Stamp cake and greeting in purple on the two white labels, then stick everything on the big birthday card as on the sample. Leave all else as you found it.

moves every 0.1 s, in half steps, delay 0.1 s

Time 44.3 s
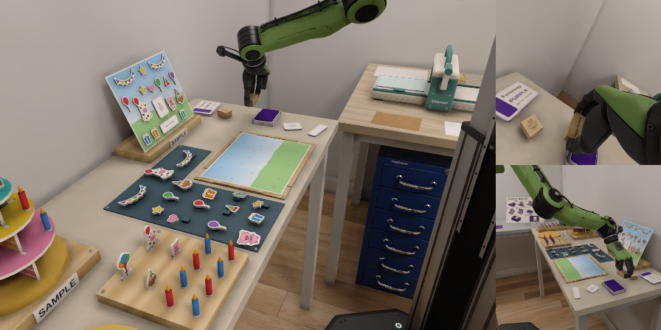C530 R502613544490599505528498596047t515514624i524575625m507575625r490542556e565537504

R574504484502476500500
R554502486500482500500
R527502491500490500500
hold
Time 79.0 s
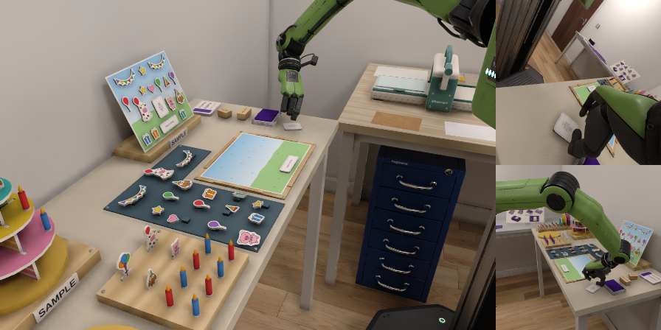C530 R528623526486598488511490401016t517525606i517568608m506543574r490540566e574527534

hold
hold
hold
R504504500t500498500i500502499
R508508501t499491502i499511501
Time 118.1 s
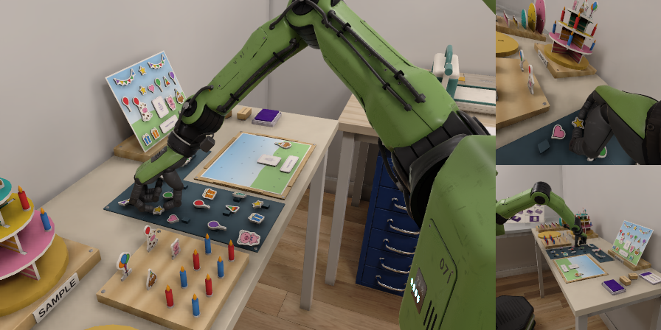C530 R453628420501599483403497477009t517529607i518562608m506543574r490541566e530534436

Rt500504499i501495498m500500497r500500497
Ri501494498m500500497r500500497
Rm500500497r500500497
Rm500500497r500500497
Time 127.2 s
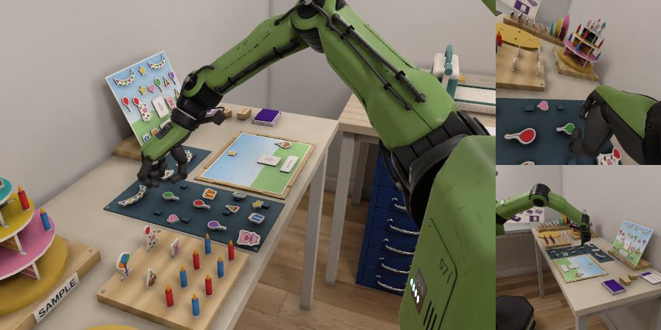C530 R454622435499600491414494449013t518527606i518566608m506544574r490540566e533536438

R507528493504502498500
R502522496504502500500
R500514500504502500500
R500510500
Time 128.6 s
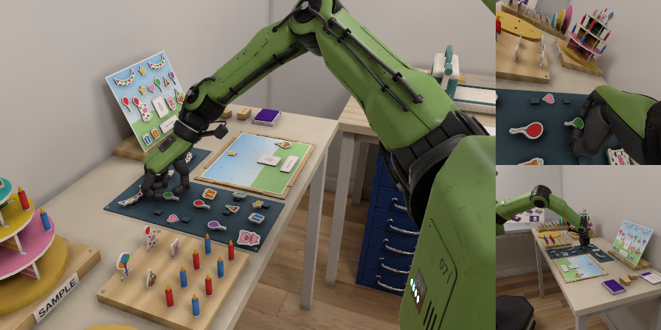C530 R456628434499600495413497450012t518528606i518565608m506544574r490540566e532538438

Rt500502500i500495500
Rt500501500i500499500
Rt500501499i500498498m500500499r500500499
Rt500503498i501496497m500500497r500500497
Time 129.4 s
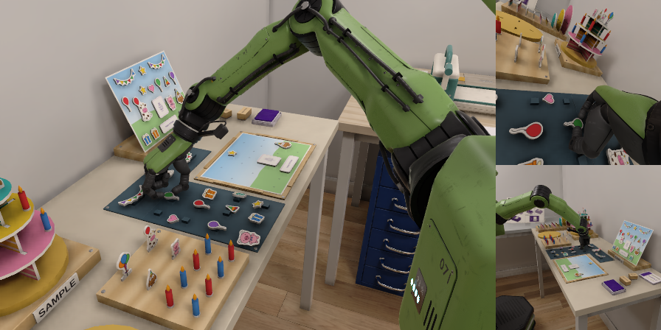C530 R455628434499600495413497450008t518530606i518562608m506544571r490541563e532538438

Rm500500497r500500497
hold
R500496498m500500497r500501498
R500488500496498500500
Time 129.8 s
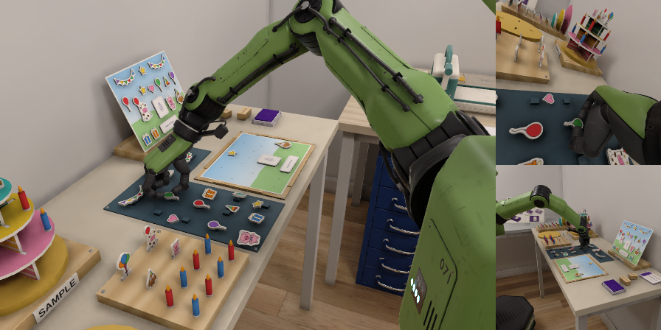C530 R456628434499600495413497450008t518530607i518562608m507544567r490541559e532538438

R502480502494496499500
R502472504492496499500m500501499r500501499
R506468523492494499500
R518474552494492499500
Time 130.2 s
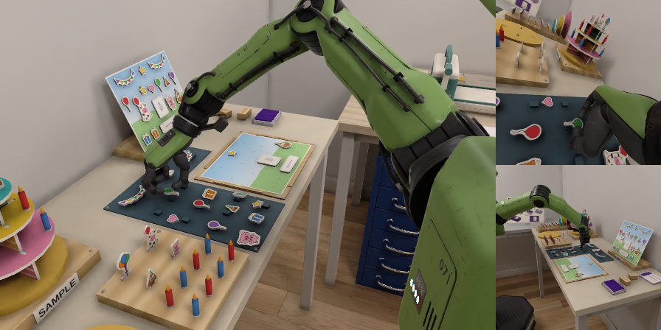C530 R456624434500600491414495449008t518530607i518562608m507544565r490542558e533537438

R532484578496490502500
R544492591498490502500
R552496594498492500500
R558498591500494500500
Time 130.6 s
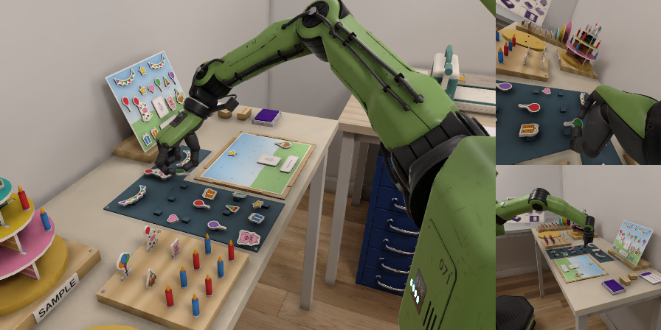C530 R462620449500599487418492443008t518530607i518562608m507545565r490542557e536542441

R563498586502494500500
R569498584502494500500
R573500581504496500500
R576504575506496501500
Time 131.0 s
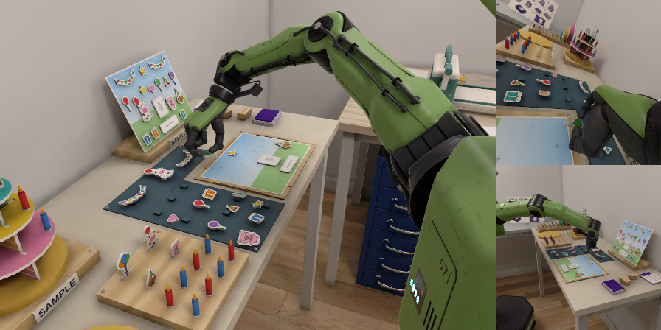C530 R475620467500599487421492440008t518530607i518562608m507545565r490542557e540549444

R579508569
R581510563506498499500
R575510553506498499500
R560508539506498499500
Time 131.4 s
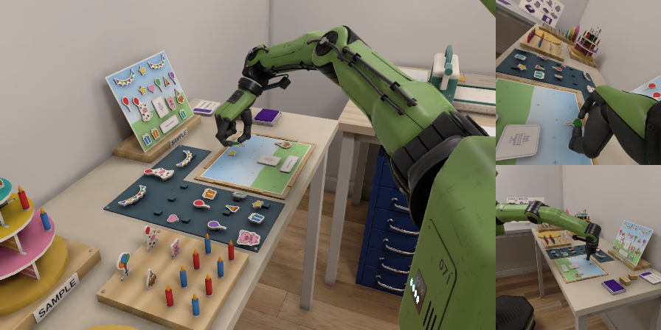C530 R492621482499600490422493438008t518530607i518562608m507545565r490542557e545556446

R538504524
R517502510502500498500
hold
R498500500
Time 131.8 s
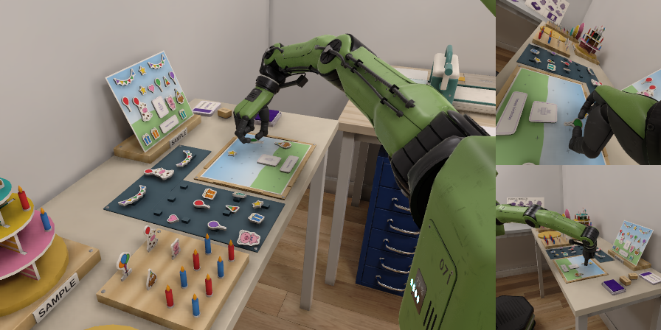C530 R501622488499600493422495437008t518530607i518562608m507545565r490542557e547559447

hold
hold
R498512498502498500500
R498522498504498500500
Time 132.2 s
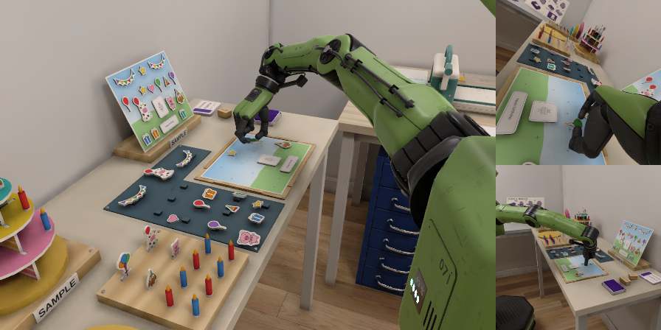C530 R501623488500600494422496437008t518530607i518562608m507545565r490542557e547559447

R500524498504500500500
R500520500
R500516500502500500500
R500512500502500500500
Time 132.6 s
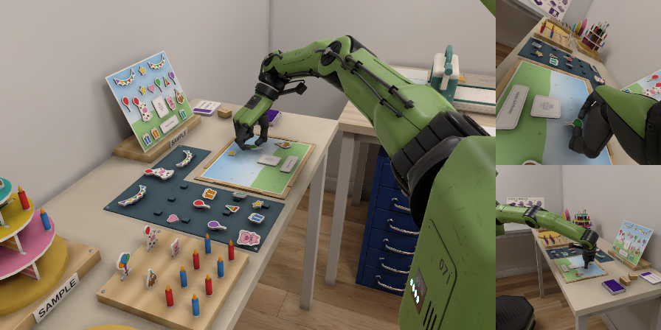C530 R501627488499600496423497437008t518530607i518562608m507545565r490542557e548559447

R500508500
R500504500
R500502500
R500502500500500500500
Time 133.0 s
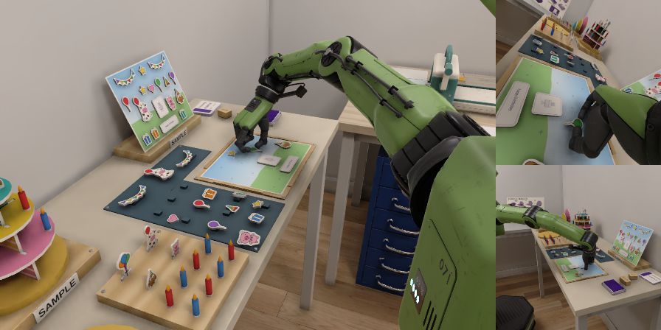C530 R501629488499600497423497437008t518530607i518562608m507545565r490542557e548560447

R500502500
R500502500
hold
hold
Rt500501499i500497499
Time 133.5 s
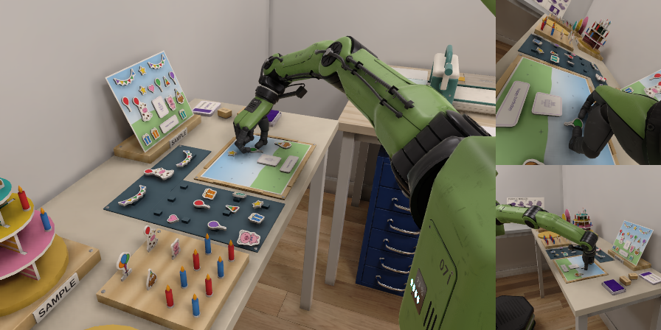C530 R501629488499600497423497437008t518530607i518562608m507545565r490542557e548560447

R500498500t500500499i500500501
R500494500t500498500i500502500
R500490500t500497500i500503500
R504488502500500498500i500504499m500499502r500499502
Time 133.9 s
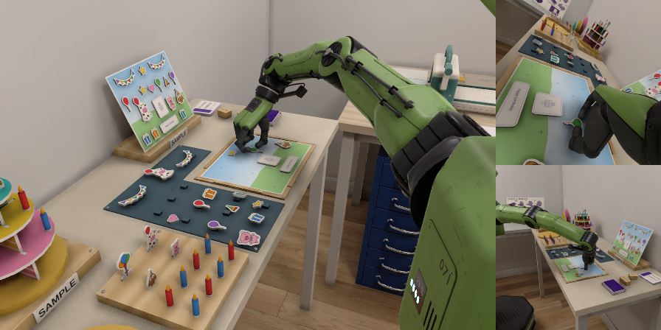C530 R501629488499600497423497437009t518530606i518562609m507545565r490542557e548560447

R509488505500498496500m500499505r500499505
R519494512503498492500m500500506r500498506
R525502515505498491500m500500506r500499505
R517506512505500492500m500500505r500499503
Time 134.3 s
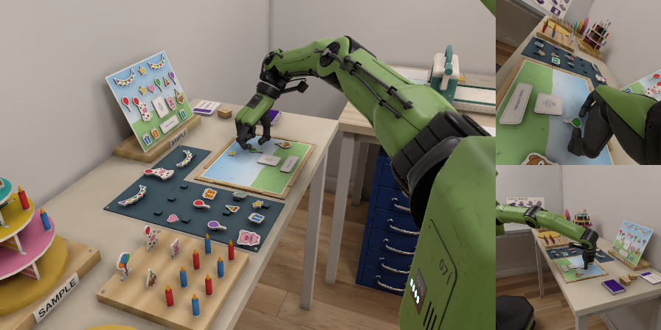C530 R503627489502600497423500436013t518527606i518566608m507544569r490541562e547560447

R506506505r500500502
R500504500
R500504500
R500504500r500500501
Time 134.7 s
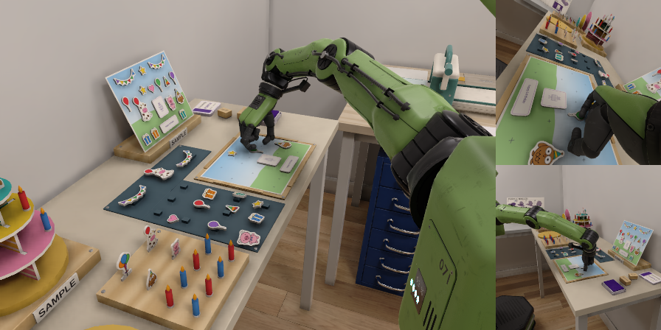C530 R505628491506600499423504436013t518527606i518566608m507544574r490540565e547560447

hold
R500502500i499500500
hold
R500504500
hold
R500504500i500500501
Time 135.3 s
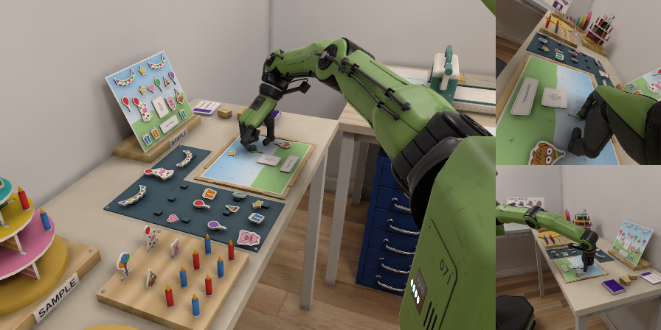C530 R505629491505600499423504436013t518527606i518565607m507544574r490540566e547560447

hold
Ri499501502
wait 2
R502494500
R500482500498500500500
R498472500498500500500
R492468497496502500500i500500499
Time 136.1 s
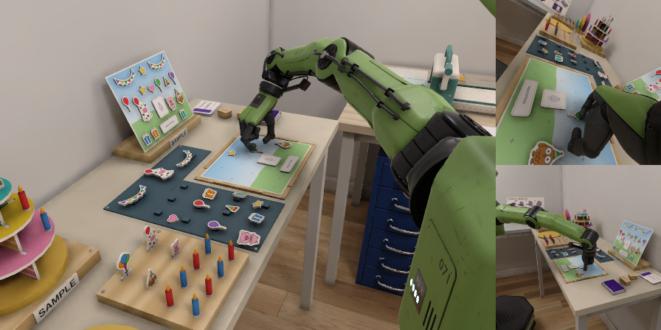C530 R506626491505600498423503436013t518527606i517567609m507544574r490540566e547560447

R469472490494514499500
R445478484492526499500
R432486480490532499500
R430492478490536499500
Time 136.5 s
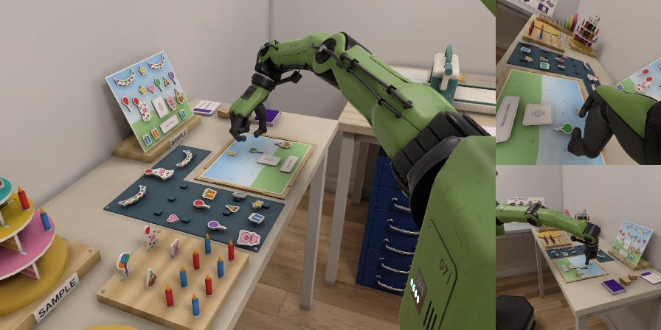C530 R498621489505600492416500446013t518527606i517567608m507544574r490540566e545558447

R432498478490538499500
R434498479490536499500
R434498479492536501500
R434500479492536501500
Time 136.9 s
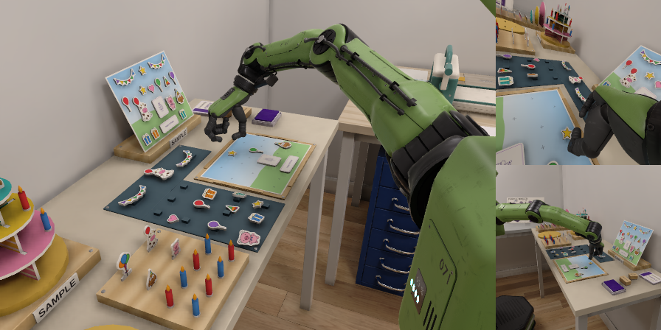C530 R483620484504599484405499470013t518527606i517567608m507544574r490540566e543554446

R438500479492536501500
R440502479492536501500
R442504477492536501500
R446506478492534501500
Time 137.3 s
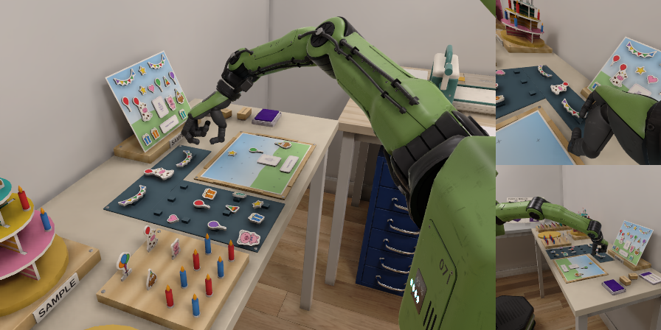C530 R470621479498597477400497496013t518527606i517567608m507544574r490540566e541550445

R458504481494528501500
R469504487496520502500
R485502492498512502500
hold
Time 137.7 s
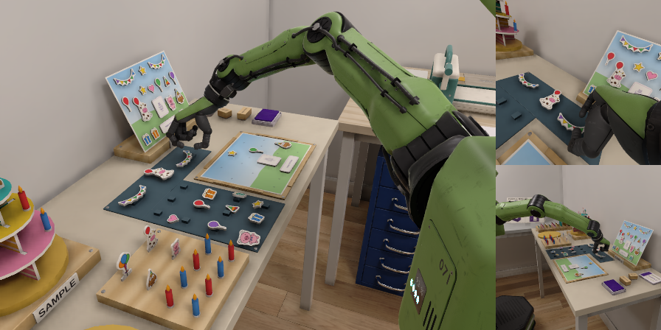C530 R461622475493596474401497515013t518527606i517567608m507544574r490540566e539548444

hold
hold
R501512494t499502499i500498499
R499524492502502498500t500504499i501496499m500500498r500500498
R501528494504504498500t500501500i500499500m499500500r499500500
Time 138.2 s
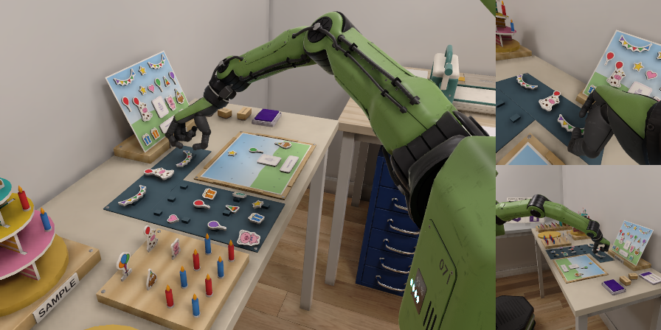C530 R461622475493596474401497516013t518528606i517566608m507544574r490540566e540548444

R500522498504504500500t500503499i500498499m500500499r500500498
R500516498504502500500t500499500i500499500m500500501r500500501
R500510500t500499501i500500501m500500501
R500506498502502498500i500501501
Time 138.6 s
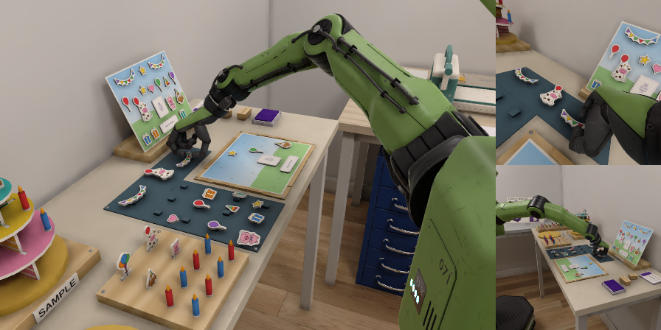C530 R461627474492597477402497518008t517531605i518564607m506544573r490540565e540549444

hold
hold
R500500500
hold
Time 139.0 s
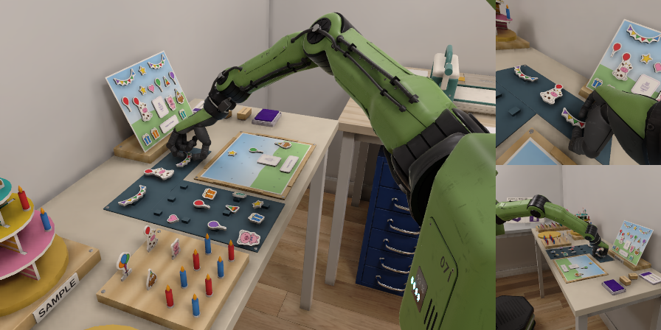C530 R461628474493597478402497519010t517529607i518565608m506544574r490540566e539549444

hold
Rt500505500i500495500
hold
Ri501495500
Rt500502500i501495500
Ri501495500
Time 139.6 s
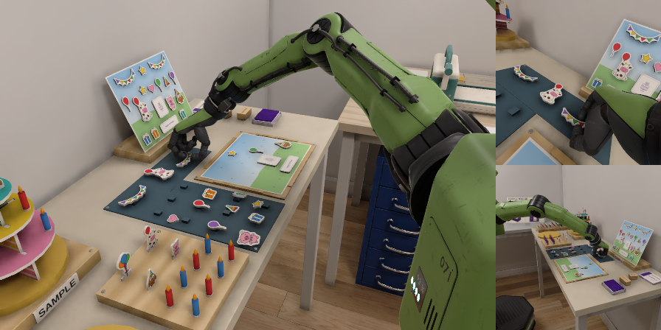C530 R461628474493597478402497519004t518534607i518560608m506544574r490540566e539549444

Rt500502500i500495500
Rt500501500i500499500
Rt500501498i500498498r500500499
Rt501503497i501496497m500500497r500500497
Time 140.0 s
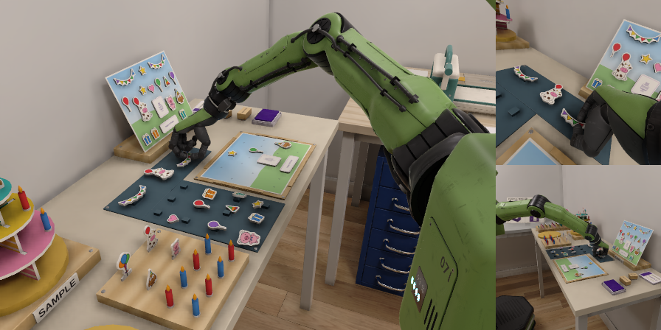C530 R461628474493597478402497519001t517534607i519556609m506544574r490540566e539548444

hold
Rt500504498m500500497r500500497
Ri501495498m500500497r500500497
Rm500500497
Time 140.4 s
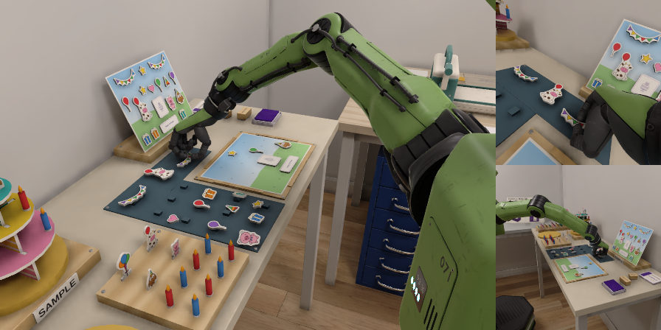C530 R461628474493597478402497519001t518534606i519556608m506544571r490540562e539549444

Rm500500497r500500497
hold
R500496500t500502499i500497499m500501498r500501498
R500484500m500500499r500501500e502488500
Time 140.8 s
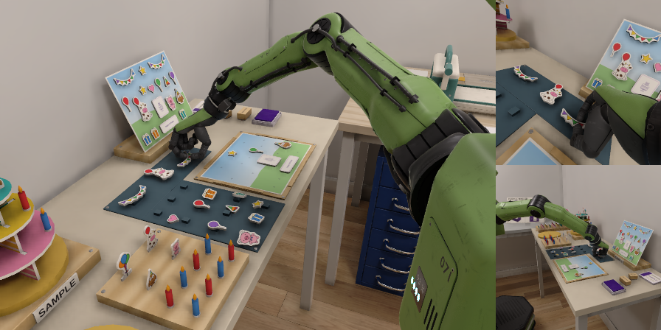C530 R461628474493597478402497519001t518534607i519556608m506544567r490540559e539549444

R500466500e502468500
R500450498m500500501r500500501e502456500
R500444498e500452500
R500442498e500452500
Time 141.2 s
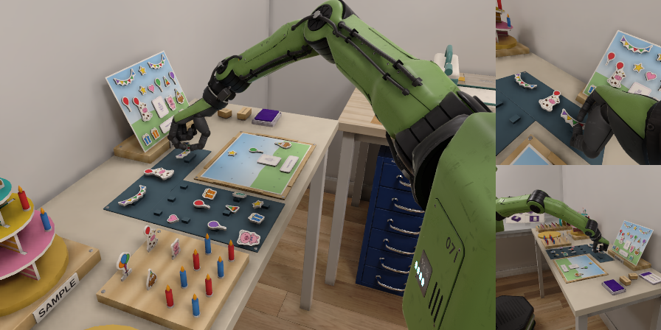C530 R461620474493597477402497519001t518534607i519556608m506544567r490541559e539543444

R502448498e500454500
R502454498e502456500
R502466498e502458502
hold
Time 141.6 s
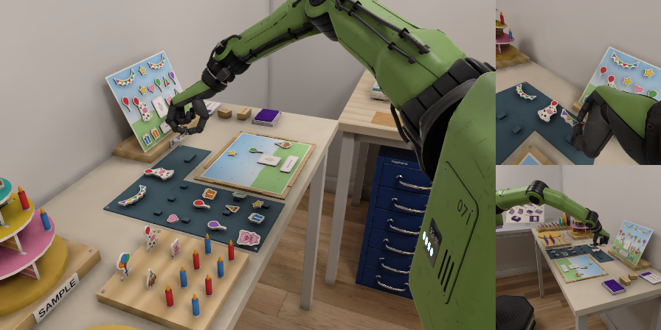C530 R461610475493597477402497518001t518534607i519556608m506544567r490541560e539532444

hold
R500502500
hold
hold
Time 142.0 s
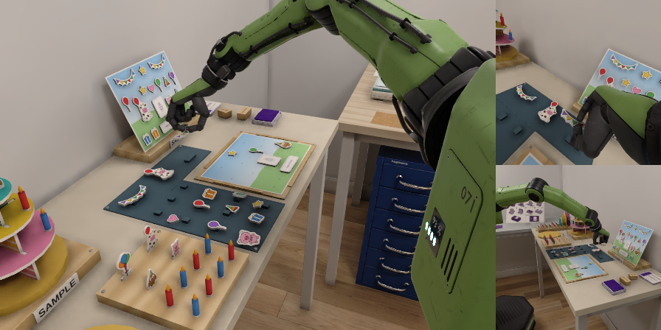C530 R461609474493597477402497519001t518534607i519556608m506544567r490541560e539530444

R518508516498504500500t500503498
R538520534498508500500
R559530551496510500500i500497498
R570532558496514500500
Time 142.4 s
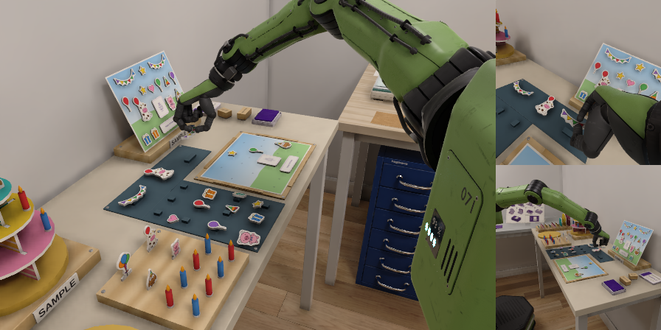C530 R466612479492597476403498522001t518534607i519556608m506544567r490541560e542532445

R578534561496516498500
R582532559496516498500
R582530559496514498500m500500499
R580528555496514500500i501496498r500501499
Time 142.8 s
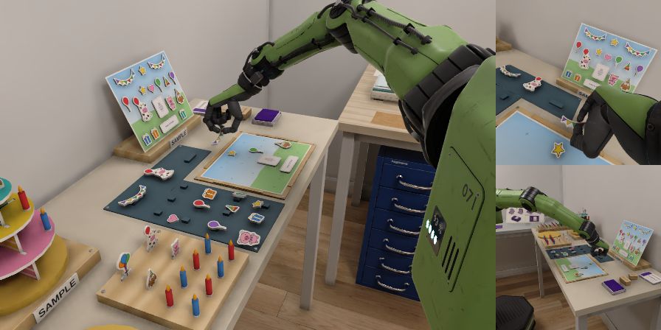C530 R483619492490596474406499533001t518534606i519556608m506544567r490541560e550539448

R566522544498512500500
R549514530500510500500
R526506515500506498500t500503499
R510502503
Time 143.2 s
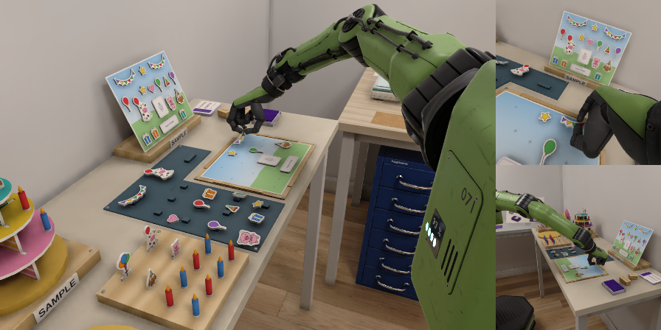C530 R496623500488596474409500541001t518534606i519555608m506544566r490542559e557546449

hold
hold
R498508500500508500500
R496518500498516502500
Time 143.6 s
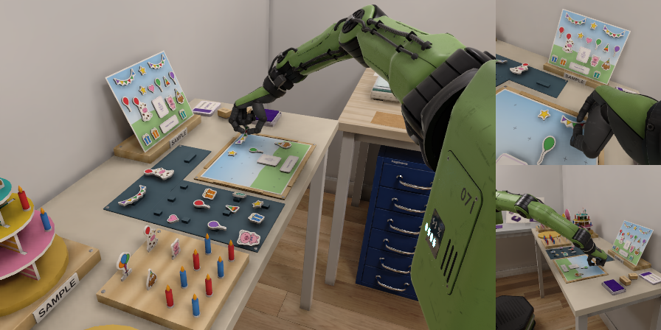C530 R496623500489596474409501541001t518534607i519555608m506544566r490542559e557546449

R498522498500514502500
R500520498502508502500
R500514500504504500500
R500512500504502500500
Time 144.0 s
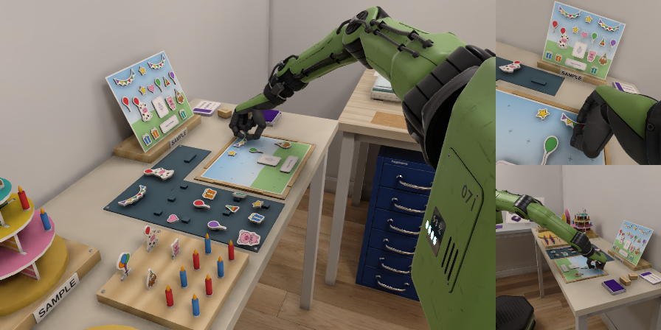C530 R496627500485596475413499549001t518534607i519555608m506544566r490542559e559547449

Rt500503499i500497499m500500499
R500504500t500503499r500500499
R500502500t500503501i500499501m500499508r500498507
Rt500503501
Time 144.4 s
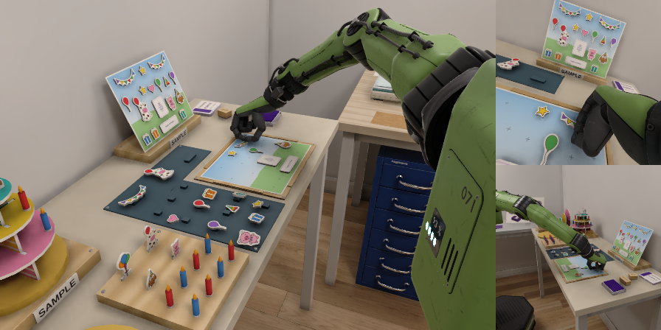C530 R496629500485596476413499549000t518538605i519551606m506544566r490542559e559548449

Rt500503501
Rt500504500i500499500r500500502
Rt499500500
Rt500502499i501497498m500500499r500500499
Rt500503498i501496497m500500497r500500497
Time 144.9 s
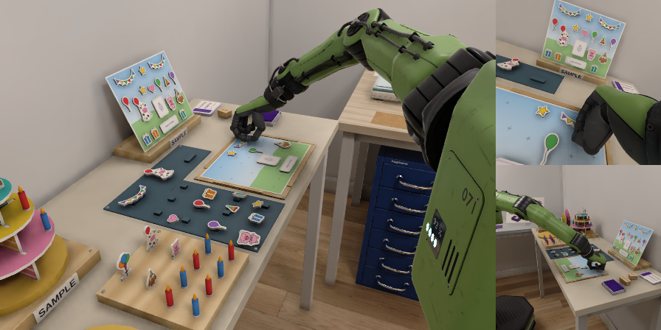C530 R496629500485596476413499550000t518540606i519552608m506543574r490540566e559548449

R500500500m500500497
Rm500500497r500500497
R500498500t500502499i500497499m500500498
R500490500498498500500t500498500i499502500m499500500r500501500
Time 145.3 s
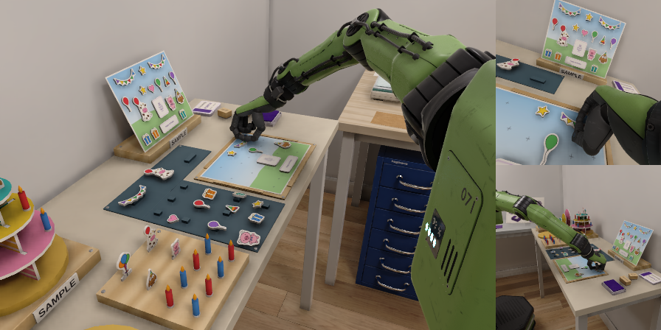C530 R496629500485596476413499549000t518540606i520551607m506543570r490540562e559548449

R500482500496496500500t500492502i499510501m500500502r500500503
R498474500494494501500t500490502i498513501m500500504r500500504
R498470502496492500500m500500502
R497468506504486498500t500496500i499505500m500500502
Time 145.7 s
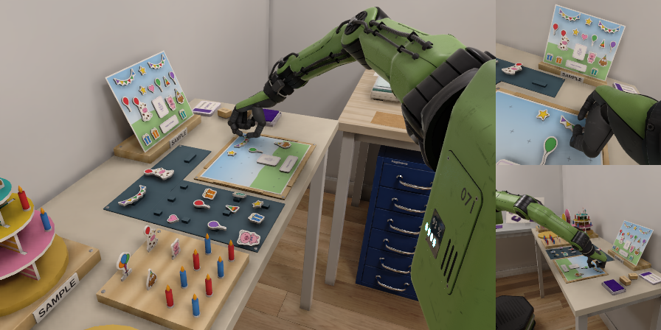C530 R496625500485595473412500547006t518532607i518562608m506543573r490540565e558547449

R499476506512480497500t500499499
R506496503514480498500
R508510501510486497500
R506510499506494499500
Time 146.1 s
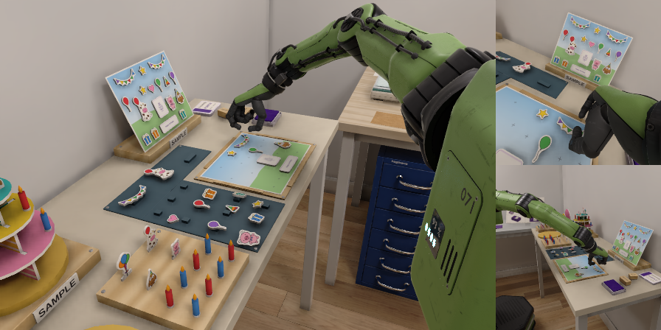C530 R496622501491597478406499535009t518530607i518565608m506543574r490540566e556545449

R502502500
hold
hold
R498512496
R497524492502502500500
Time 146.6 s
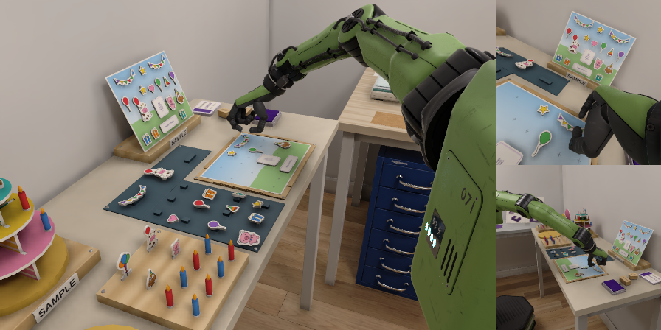C530 R497622501491598480406498533009t518530607i518565608m506543574r490540566e556546449

R499528492504504500500
R500520496506504501500
R500514498
R500510500504502498500
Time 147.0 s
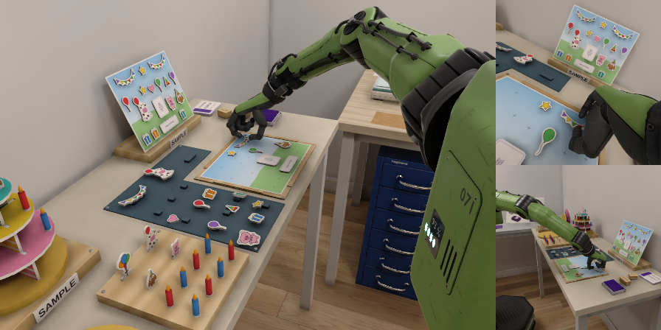C530 R496627500491598482406497535009t518530607i518565608m506543574r490540566e558547449

R500506500
R500502500
hold
R500500500
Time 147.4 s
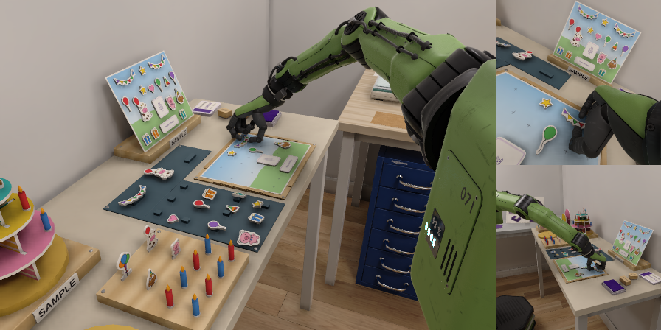C530 R497629500491598484407497536009t518530607i518565608m506543574r490540566e558547449

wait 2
Rt500505500i501495500
hold
Ri501495500
Ri500495500
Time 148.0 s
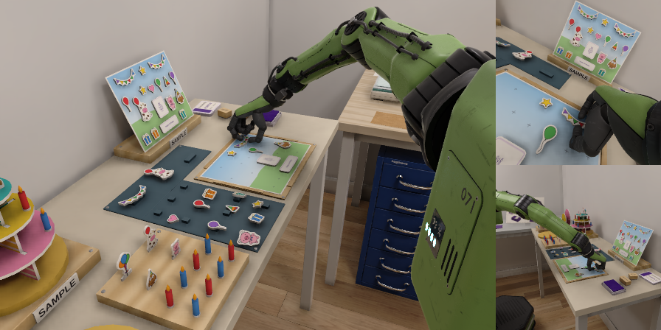C530 R497629500491598484407497536004t518533607i518561608m506543574r490540566e558547449

Rt500501500i500495500
Rt500501500i500495500
Rt500498499i500499499
Rt500501498i500497498m500501499r500500499
